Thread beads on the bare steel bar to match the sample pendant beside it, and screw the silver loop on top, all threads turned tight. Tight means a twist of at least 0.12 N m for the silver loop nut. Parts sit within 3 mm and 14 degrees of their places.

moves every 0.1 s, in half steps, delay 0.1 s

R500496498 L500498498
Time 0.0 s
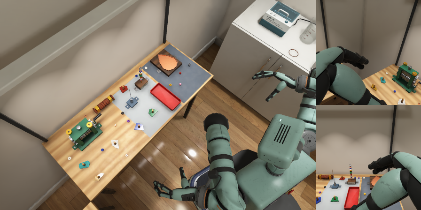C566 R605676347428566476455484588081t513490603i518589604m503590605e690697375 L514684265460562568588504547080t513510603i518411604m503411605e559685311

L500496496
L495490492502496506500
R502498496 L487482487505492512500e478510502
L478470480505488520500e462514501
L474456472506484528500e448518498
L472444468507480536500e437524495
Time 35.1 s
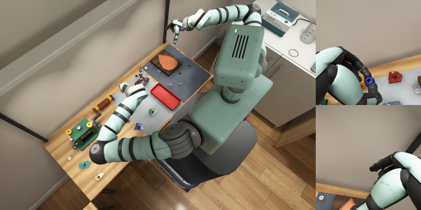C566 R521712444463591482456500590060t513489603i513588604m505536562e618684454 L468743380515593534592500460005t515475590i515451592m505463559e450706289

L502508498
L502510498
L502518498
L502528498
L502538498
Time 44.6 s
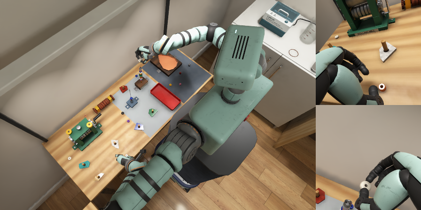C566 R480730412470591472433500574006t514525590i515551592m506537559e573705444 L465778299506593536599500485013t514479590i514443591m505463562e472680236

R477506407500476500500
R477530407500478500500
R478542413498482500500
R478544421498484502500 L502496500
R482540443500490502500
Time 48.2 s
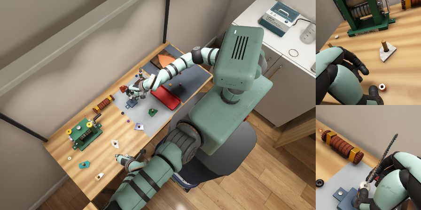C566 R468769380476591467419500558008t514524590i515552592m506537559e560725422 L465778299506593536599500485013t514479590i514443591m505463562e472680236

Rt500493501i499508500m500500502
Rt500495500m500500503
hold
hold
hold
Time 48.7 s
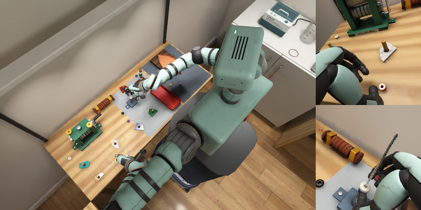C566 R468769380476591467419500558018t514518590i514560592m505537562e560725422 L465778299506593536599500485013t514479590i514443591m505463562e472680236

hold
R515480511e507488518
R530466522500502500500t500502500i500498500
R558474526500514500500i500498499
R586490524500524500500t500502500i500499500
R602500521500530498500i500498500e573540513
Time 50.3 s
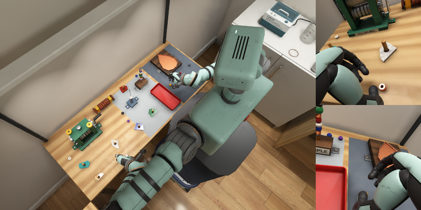C566 R529770409463592491478501598015t514520590i514559592m505537562e619741423 L465778299506593537599500485013t514479590i514443591m505463562e472680236

R568512585502534498500e574496474
R564512581502532498500
R556516574502530498500e549494482
R534526552502522498500e528504476
R514536525e511508481
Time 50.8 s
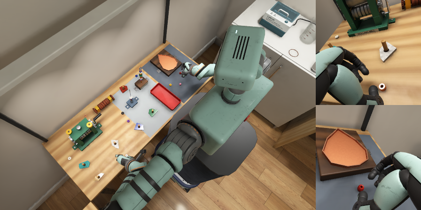C566 R546774430463593502507501600015t514520590i514559592m505537562e634740418 L465778299506593536599500485013t514479590i514443591m505463562e472680236

R505524510502504500500e502504494
hold
R500498500
hold
hold
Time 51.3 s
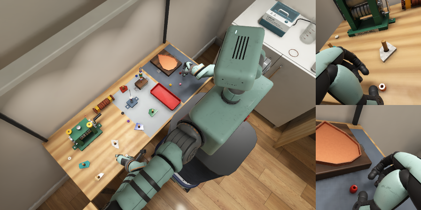C566 R546779432463593504510500599015t514520590i514559592m505537562e634740417 L465778299506593536599500485013t514479590i514443591m505463562e472680236

hold
R500498500
R500500500
hold
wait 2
R496510504
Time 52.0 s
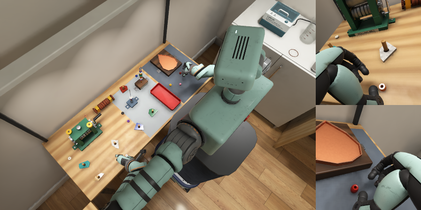C566 R546779432463593504510500599015t514520590i514559592m505537562e634740417 L465778299506593536599500485013t514479590i514443591m505463562e472680236

R492522507498500500500
R490528505
R490526503
R492520503
R494514500
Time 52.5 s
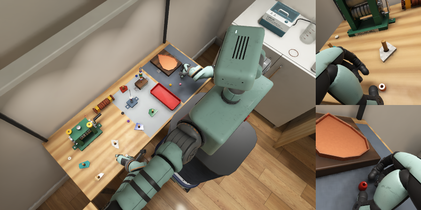C566 R544786433463593503510500599015t514520590i514559592m505537562e631742417 L465778299506593536599500485013t514479590i514443591m505463562e472680236

R498506500
hold
hold
Rt501505500i501495500
hold
Ri501495500
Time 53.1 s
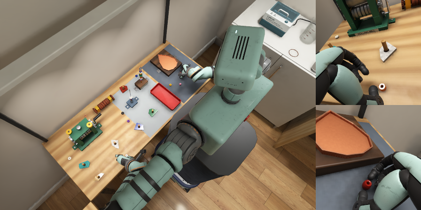C566 R543787433463593503510500599011t514523591i515555592m505537562e631742417 L465778299506593536599500485013t514479590i514443591m505463562e472680236

Rt500502500i500495500
Ri500495500
Rt500502500i500495500
Rt500503500i501495500
Rt500501500
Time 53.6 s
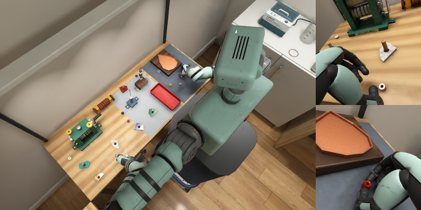C566 R543787433463593503510500599005t515526591i515549592m506537562e631742417 L465778299506593536599500485013t514479590i514443591m505463562e472680236

Rt500500499i500499499
Rm500500499
Rm500500498
Rt500502499i500497499
Rm500500498
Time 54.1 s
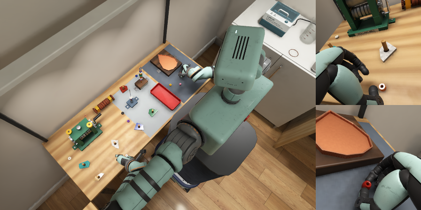C566 R543787433463593503510500599005t514526590i515549592m506537560e631742417 L465778299506593536599500485013t514479590i514443591m505463562e472680236

hold
hold
R500478498e498498504
R498458494500498500500e496498504
R482450473500490500500e488506499
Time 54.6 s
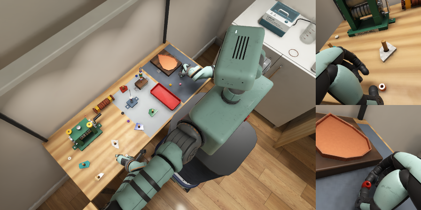C566 R543783433463593503510500600004t515526590i515548592m506537559e631742418 L465778299506593536599500485013t514479590i514443591m505463562e472680236

R466448450500480500500e473512494
R457450435500474500500e463516493
R452454427500470500500e455518493
R448456426500470500500e447520492
R446456428500470502500e441518490
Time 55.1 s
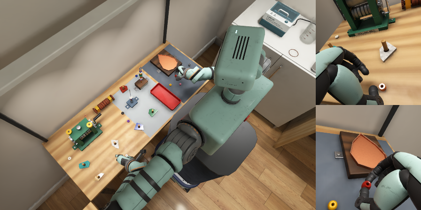C566 R531770415464593495486500599004t515526590i515548592m506537559e620746415 L465778299506593536599500485013t514479590i514443591m505463562e472680236

R443456432500468500500e435514491
R439454436500468500500e425510494
R434454443498468500500e420502498
R428454449498466500500e416496502
R423452458498468502500e412486509
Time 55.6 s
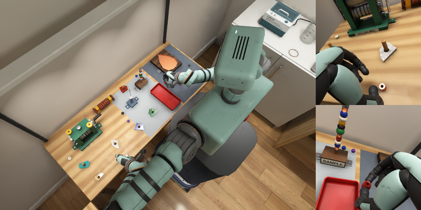C566 R513758397468593484456500590004t515526590i515548592m506537559e598748413 L465778299506593536599500485013t514479590i514443591m505463562e472680236

R419454466498468502500e411476515
R416454474500468502500e411466521
R412454478500468502500e413456522
R410454483498470500500e417450520
R413454484498470502500e421442522
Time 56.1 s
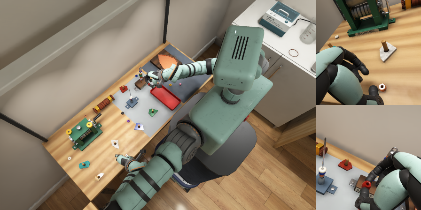C566 R488746389474593475431500573004t515526590i515548592m506537559e574738418 L465778299506593536599500485013t514479590i514443591m505463562e472680236

R417460484498472502500e426428534
R424468482498476502500e436430525
R444490480500484502500e455450511
R466510480e472470506
R487510489498498502500e488486505
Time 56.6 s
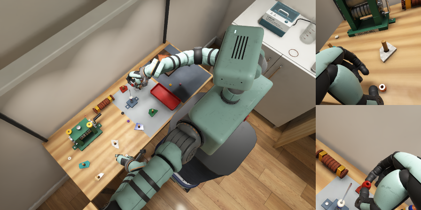C566 R470742383479593471419500559004t515526590i515548592m506537559e558723422 L465779299506593536599499485013t514479590i514443591m505463562e472680236

hold
hold
hold
hold
hold
R498498494
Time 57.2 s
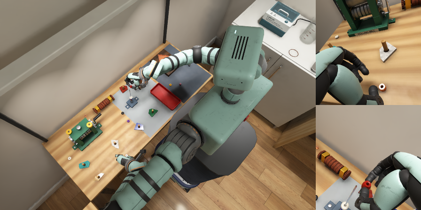C566 R470742382479593470419500558004t515526590i515548592m506537559e558723423 L465778299506593536599500485013t514479590i514443591m505463562e472680236

R491498489
R493498488
R495498490
R500502496
R502506500
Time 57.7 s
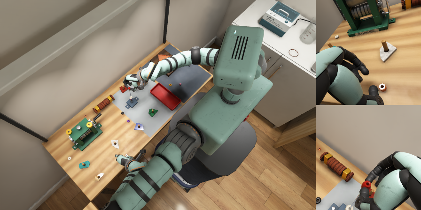C566 R468743380479593470419500559004t515526590i515548592m506537559e556723420 L465778299506593536599500485013t514479590i514443591m505463562e472680236

R504508502
R504510500
R502516500
R502526500
R504538500
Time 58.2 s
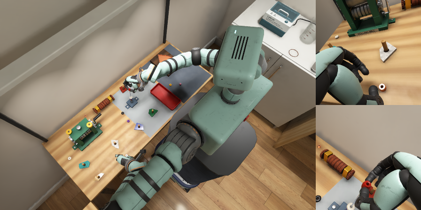C566 R468748380479593470419500558004t515526590i515548592m506537559e558725420 L465778299506593536599500485013t514479590i514443591m505463562e472680236

R504548500
R504556500
R504562500e512514493
R502548500
R502530502
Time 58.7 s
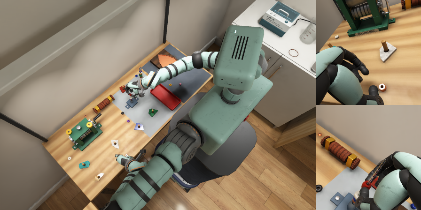C566 R468763380479593470419500559004t514526590i515548592m506537559e561729418 L465778299506593536599500485013t514479590i514443591m505463562e472680236

R504518500
R504510500
R502504500
R502500500t500501500i500498499
Ri500499500
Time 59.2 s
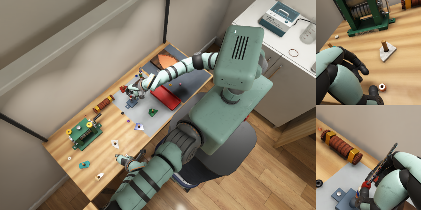C566 R468767380479593470419500559004t515526590i515548592m506537559e561730417 L465778299506593536599500485013t514479590i514443591m505463562e472680236

Rt500499500i500501500
Rt500498500i500502500
Rt500498500i500502500
Rt500497500i500503500
Rt499495500i499508500m500500501
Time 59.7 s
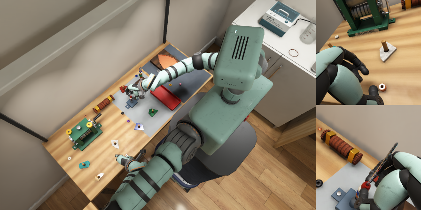C566 R468767380479593470419500559008t514523590i515551592m506537559e561730417 L465778299506593536599500485013t514479590i514443591m505463562e472680236

Ri499508499m500500502
Rt500498500
Rm500500502
hold
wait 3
R504496500
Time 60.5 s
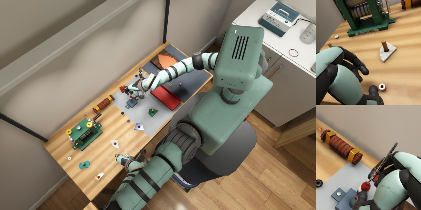C566 R468767380479593470419500559016t514520590i514559591m506537562e561730417 L465778299506593536599500485013t514479590i514443591m505463562e472680236

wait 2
R513482511 L504512504
R526470524500502500500t500499500i500501500 L505526508500500502500e515542487
R551478534500506500500 L505528510e523550484
R575492541500512500500 L507526508e521546488
R589506543500516500500 L507522508e517536491
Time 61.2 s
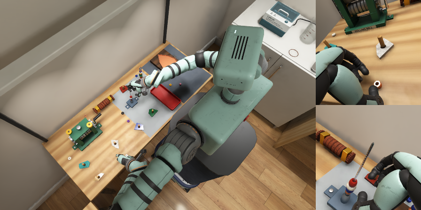C566 R476763386477593471421500561017t514519590i514559591m506537562e571732424 L465784300505593537599500485013t514479590i514443591m505463562e476690233

R594514545500516500500 L505514508t501498500i500502500e514528495
R593516543500516500500 L502506504t501495500i501504501
R593518543500516500500e590514519 L502500502500498500500i501504501
R593518543500516498500e592506519 Li500505500
R593518543500516498500e595502513 Lt500498500i500505500
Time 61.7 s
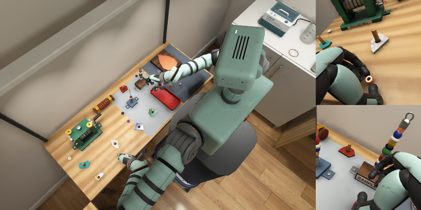C566 R501767398473593475431500573017t514519590i514560591m506537562e596736430 L466787301505593537599500486007t515475591i515446592m505463562e478694232

R595518543500516500500e599494511 Lt500498500i500505500
R595518543500516500500e597488509 Lt500498500i501505500
R591520541500516500500e593482505 Lt500499500
R581522538500516498500e582478500 Lt500501499i500501499
R552530524500510498500e552488494 Lm500500498
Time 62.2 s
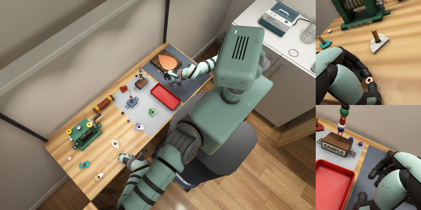C566 R525773410469593479443500582017t514519590i514560591m506537562e622733432 L466787302505593537599500486003t515474591i516452592m505463562e478694232

R523536508500504500500e521502490 Lt500498499i500502499
R506524502e505506492 Lm500500498
R500506500e500502496
Re498500498 L500498500m500500499
hold
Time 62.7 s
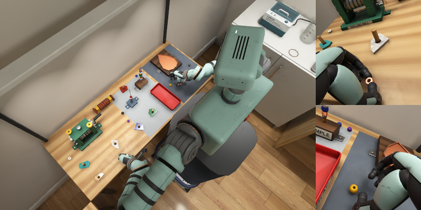C566 R530779412469593480446500584017t514519590i514560591m506537562e625733431 L466787302505593537599500486003t515474590i515452592m506463560e478694232

L502494500
L500478502
L497458508500502500500e502472494
L486446531500504500500e502478496
L476442556500506500500e483484513
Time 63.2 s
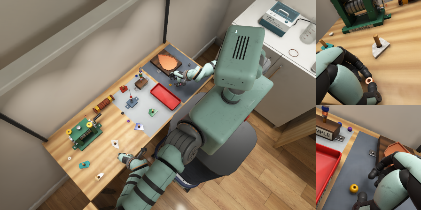C566 R530779412469593480446500584017t514519590i514560591m506537562e625733431 L465782303505593536599500485003t515474590i515452592m506463559e478689232

L469444572500508500500e468490526
L464448579500508502500e464500533
L464450583500508502500
L468450583500508500500
L478450584502510500500
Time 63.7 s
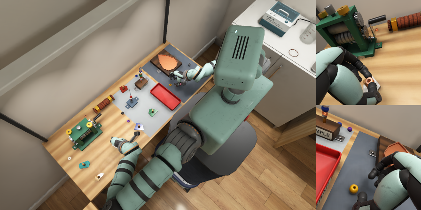C566 R530779412469593480446500584017t514519590i514560591m506537562e625733431 L455768324507593535598501478003t515474590i515452592m506463559e468690240

L488448585502510500500
L500446586500508500500
L510446585500508500500
L522448585502510500500e467532563
L530448582502510500500e469534570
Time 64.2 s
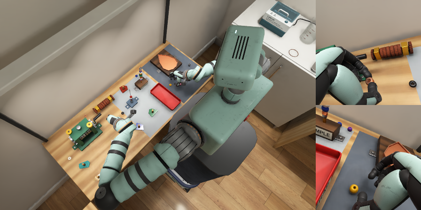C566 R530779412469593480446500584017t514519590i514560591m506537562e625733431 L454754348511593535595500470003t515474590i515452592m506463559e459699255

L536448580500508500500e472538578
L540450577500508500500e474536586
L542456577502508500500e479530594
L540466573502508500500
L530486558500506500500
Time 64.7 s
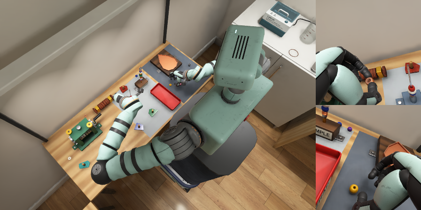C566 R530779412469593480446500584017t514519590i514560591m506537562e625733431 L464742370514593534592500462003t515474590i515452592m506463559e453708278

L521506539
L511508517
L504502504
hold
hold
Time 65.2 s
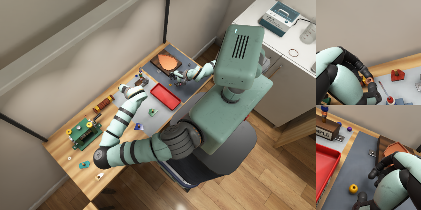C566 R530779412469593480446500584017t514519590i514560591m506537562e625733431 L467743377514593534592500460003t515474590i515452592m506463559e453712285

hold
hold
L500498498
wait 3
L504498506
L507498514
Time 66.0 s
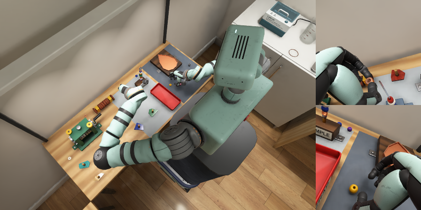C566 R530779412469593480446500584017t514519590i514560591m506537562e625733431 L467743377514593534592500460003t515474590i515452592m506463559e453712286

L507500514
L505502508
L504502504
L504504500
L502508498
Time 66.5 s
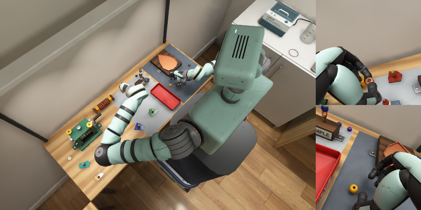C566 R530779412469593480446500584017t514519590i514560591m506537562e625733431 L468744380514593534592500460003t515474590i515452592m506463559e454714288

L500510498
L500518498
L502528498
L502538498
L502546498
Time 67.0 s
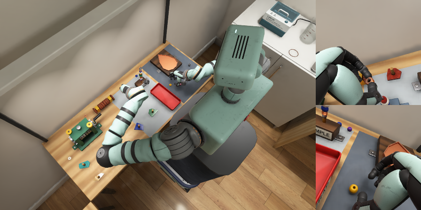C566 R530779412469593480446500584017t514519590i514560591m506537562e625733431 L468750380514593534592500460003t515474590i515452592m506463559e456717287

L502550498
L502546498
L502534498
L502522500e502504500
L502512500
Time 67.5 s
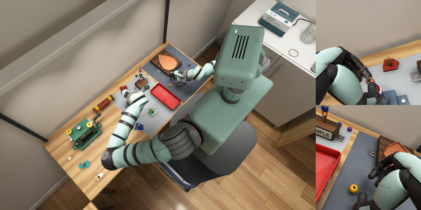C566 R530779412469593480446500584017t514519590i514560591m506537562e625733431 L468762380514593534592500460003t515473590i515452592m506463559e459722285

L502506498
L502502498
hold
Lt500499500i500501500
Lt500501500i500499500
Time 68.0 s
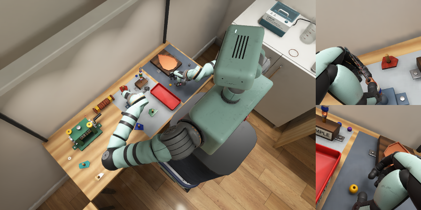C566 R530779412469593480446500584017t514519590i514560591m506537562e625733431 L468764380514593534592500460003t515473590i515452592m506463559e459722285

Lt500502500
Lt500503500i500498500
Lt500503500i500497500
Lt499506500i499493499m500500501
Lt500504500i499492499m500500502
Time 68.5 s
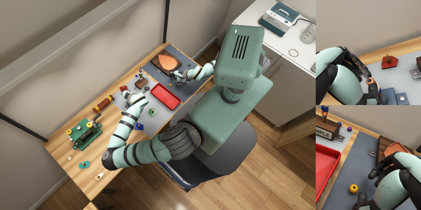C566 R530779412469593480446500584017t514519590i514560591m506537562e625733431 L468764380514593534592500460008t514477590i515449592m506463559e459722285

Lt500502500
Li500498500m500500502
Lt500499500
hold
hold
L495482488
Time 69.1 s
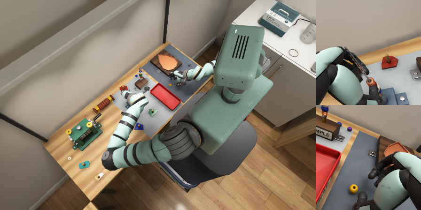C566 R530779412469593480446500584017t514519590i514560591m506537562e625733431 L468764380514593534592500460013t514479590i514442592m506463562e459722285

L484470479498498500500t499503500i499497500
L460476481490492501500t499504500i499496500
L435490487482488501500
L415502494476484504500t500502500
L408510499474482504500
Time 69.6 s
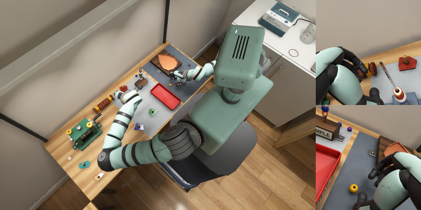C566 R530779412469593480446500584017t514519590i514560591m506537562e625733431 L454761376511597523595497468019t513483590i514439592m506463562e455716285

L408512499474480504500
L407512495472480504500e487480543
L411512487472480504500
L416512478474480504500
L421514468472480504500
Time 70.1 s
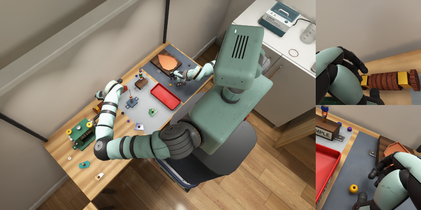C566 R530779412469593480446500584017t514519590i514560591m506537562e625733431 L429765373507600500599493488019t514483590i514439592m506463562e452711295

L425514457472480504500
L430514447472480504500
L433516437472480506500
L437516432472480506500
L439516428472480504500
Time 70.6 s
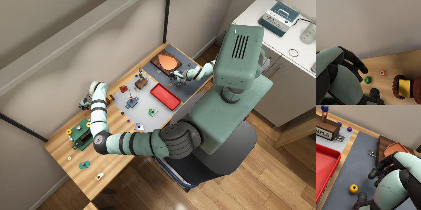C566 R530779412469593480446500584017t514519590i514560591m506537562e625733431 L409770357507597475599495509019t514483590i514439592m506463562e452710300

L445518432474482504500
L454522443478486504500
L471528464486492503500
L489532485494496502500
L498520494
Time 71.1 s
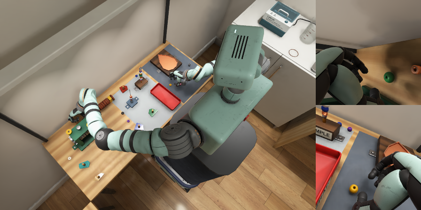C566 R530779412469593480446500584017t514519590i514560591m506537562e625733431 L398778344509591460598499521019t514483590i514438592m506463562e453712305

L502504498
hold
hold
hold
L500510498
L498522498
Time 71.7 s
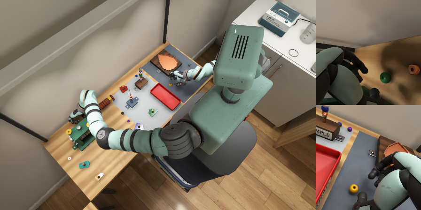C566 R530779412469593480446500584017t514519590i514560591m506537562e625733431 L398779344509591460598500521019t514483590i514438592m506463562e454713305

L498526498
L500526500500500502500
L500520500
L502512500
L502504498
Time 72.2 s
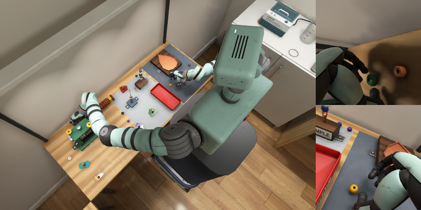C566 R530779412469593480446500584017t514519590i514560591m506537562e625733431 L397786344508591460598500521019t514483590i514438592m506463562e456716309

hold
hold
Lt500497500i500503500
Lt501495500i501505500
Li501505500
Li501505500
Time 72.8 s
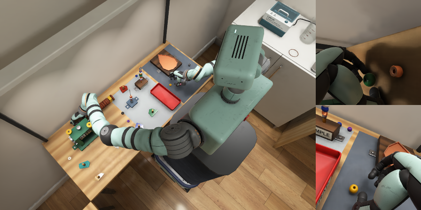C566 R530779412469593480446500584017t514519590i514560591m506537562e625733431 L397787344508591460598500521014t514480590i514442592m506463562e456716309

Lt500498500i500505500
Lt500498500i500505500
Lt500498500i500505500
Lt500501500i500501500
Lt500500499i500501499m500500499
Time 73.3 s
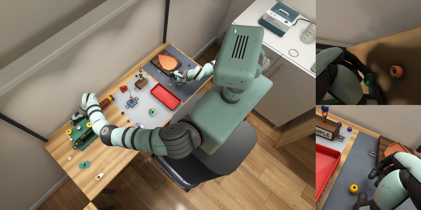C566 R530779412469593480446500584017t514519590i514560591m506537562e625733431 L397787344508591460598500521009t514477591i515448592m506463562e456716309

Lt500498499i500502499m500500498
hold
Lm500500498
hold
hold
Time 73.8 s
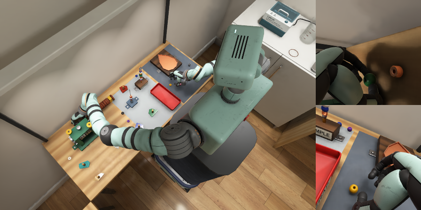C566 R530779412469593480446500584017t514519590i514560591m506537562e625733431 L397787344508591460598500521008t514476590i515448592m506463559e456716309

hold
L504478500e492486497
L508456505500502500500
L524446524500510500500
L541444543500516500500
L554444556500522500500
